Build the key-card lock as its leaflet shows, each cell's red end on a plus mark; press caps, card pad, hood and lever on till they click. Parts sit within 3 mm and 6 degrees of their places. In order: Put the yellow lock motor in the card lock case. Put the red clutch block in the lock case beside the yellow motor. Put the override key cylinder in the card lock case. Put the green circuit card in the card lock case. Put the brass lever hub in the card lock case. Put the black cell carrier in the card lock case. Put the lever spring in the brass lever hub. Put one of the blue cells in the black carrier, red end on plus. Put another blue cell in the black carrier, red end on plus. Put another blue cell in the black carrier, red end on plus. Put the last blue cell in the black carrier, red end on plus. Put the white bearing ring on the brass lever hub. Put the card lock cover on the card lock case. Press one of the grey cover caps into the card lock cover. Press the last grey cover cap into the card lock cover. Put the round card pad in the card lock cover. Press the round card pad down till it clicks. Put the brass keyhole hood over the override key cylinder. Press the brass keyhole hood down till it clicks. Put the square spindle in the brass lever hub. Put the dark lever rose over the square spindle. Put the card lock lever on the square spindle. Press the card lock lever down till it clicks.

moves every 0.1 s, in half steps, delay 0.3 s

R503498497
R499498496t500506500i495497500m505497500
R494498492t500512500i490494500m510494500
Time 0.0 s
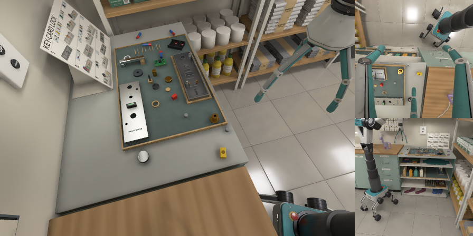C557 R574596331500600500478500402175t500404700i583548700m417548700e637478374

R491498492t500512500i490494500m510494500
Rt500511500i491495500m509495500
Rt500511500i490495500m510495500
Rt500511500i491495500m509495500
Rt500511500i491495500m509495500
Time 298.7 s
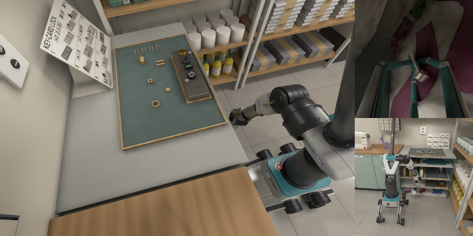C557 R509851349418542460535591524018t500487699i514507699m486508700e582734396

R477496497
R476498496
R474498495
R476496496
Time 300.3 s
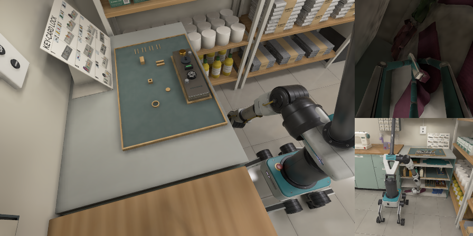C557 R500850347418540460533592523018t500488699i514508700m486509700e577734392

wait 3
R504494499
hold
R503494500
hold
hold
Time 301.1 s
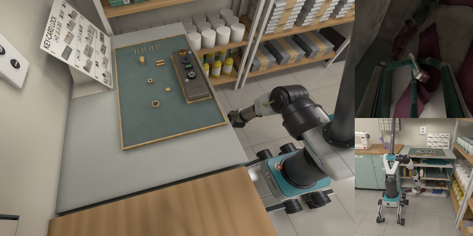C557 R500849348417539459532592523018t500488699i514508700m486509700e578734393

R499496513499504501500
R497496523500506500500
R496496533500508500500
R495496537500508500500
R495496540500508500500
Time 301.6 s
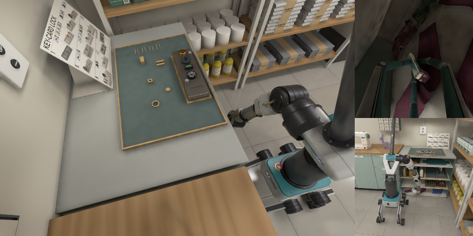C557 R500849348417539460532592523018t500488699i514508700m486509700e578734393

R495496540501508501500
R495496540501508501500
R495496540500508500500
R495496537500508500500
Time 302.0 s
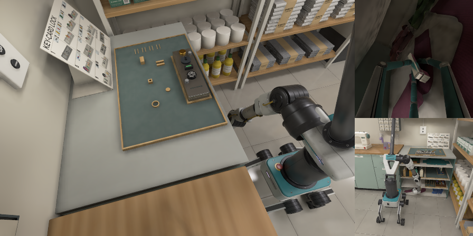C557 R499849355415539464534592521018t500488699i514508700m486509700e579734394

R496496533501508499500
R499498518
R500500508503502494500
R501502501504500493500
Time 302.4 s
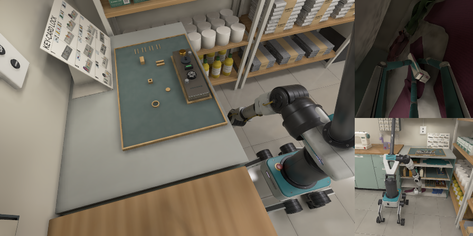C557 R498849362414539468535592519018t500488699i514508700m486509700e579733395

R500500500503500491500
R500498494
R497498486500498497500
R497496480
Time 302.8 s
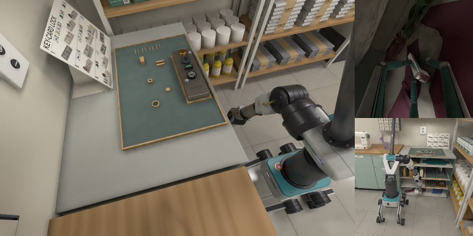C557 R497850365414542470537590520018t500488699i514508700m486509700e579733397

R496496479500496500500
R497496477
R496496476501496501500
R494494477500496500500
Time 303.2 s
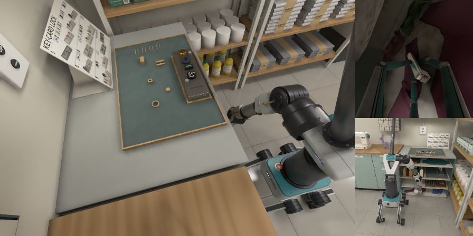C557 R497851363416544470540589521018t500488699i514508700m485509700e579732398

R496494479500496500500
R496494479500496500500
R498496479
R496496479500496500500
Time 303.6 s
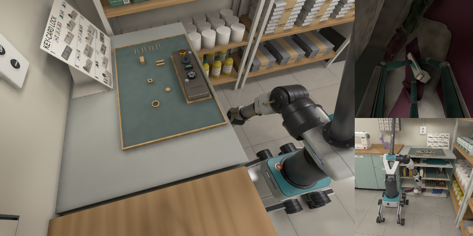C557 R496851359416544468539589522018t500488699i514508700m485509700e578732397

R496496479
R496496479500496500500
R497496480
R501494487499498504500
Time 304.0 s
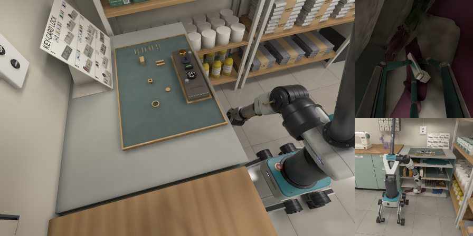C557 R496851355417544467539589523018t500488699i514508700m485509700e577733395

R506490494497500506500
R508488500497500509500
R507488504497500509500
hold
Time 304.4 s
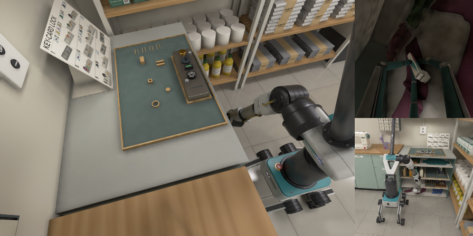C557 R495851352417544465538590523018t500488699i514508700m485509700e576733393

hold
R501494499
hold
hold
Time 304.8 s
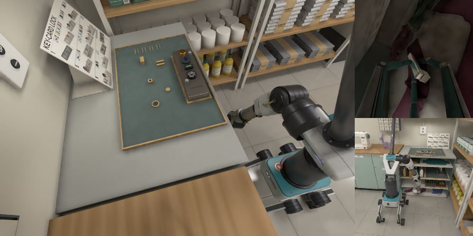C557 R496850352415539464534592521018t500488699i514508700m485509700e577734392

R510494507
R520494514
R527492521
R531492522
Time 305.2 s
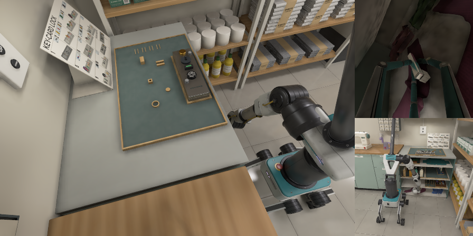C557 R496849352415539464533592521018t500488699i514508700m485509700e577734392

R533492524
R536492524499500501500
R541492524
R547490524
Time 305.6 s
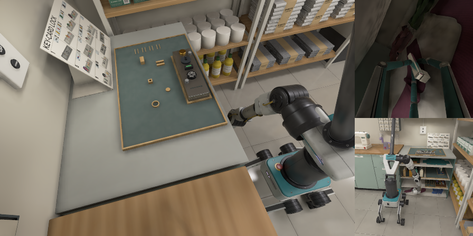C557 R500849355415539464534592521018t500488699i514508700m485509700e579733395

R551488522
R553488524
R554488525
R555488524
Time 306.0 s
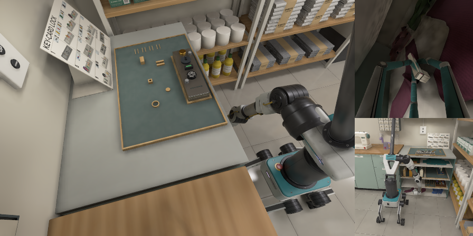C557 R507848359415539464533592521018t500488699i514508700m485509700e583732400

R558484526
R561478526
R565478528
R565476528
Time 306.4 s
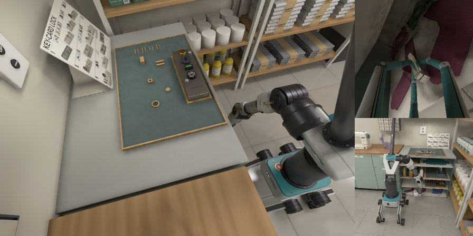C557 R517847363415539464533592521018t500488699i514508700m485509700e588731406

R565474528500498500500
R565470528501496499500
R567468529501492496500
R565466528500490494500
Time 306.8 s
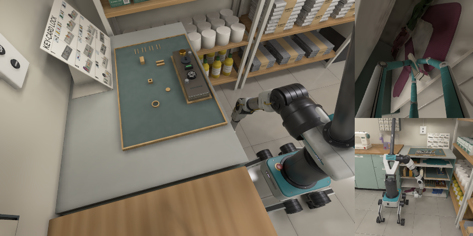C557 R528844368415539464533592521018t500488699i514508700m485509700e594727413

R564462529501488493500
R564462529500486492500
R562460531500486492500
R565462531500486492500
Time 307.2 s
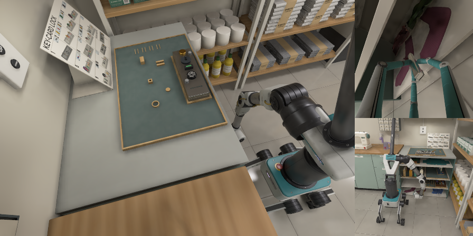C557 R540839373418541461535591523018t500488699i514508700m485509700e598721422

R565462531500486492500
R564462529500486492500
R557466525500486494500
R547472521499488496500
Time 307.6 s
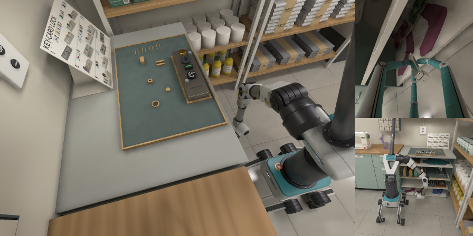C557 R552833378424546455538589526018t500488699i514508700m485509700e598712432

R530482512
hold
hold
hold
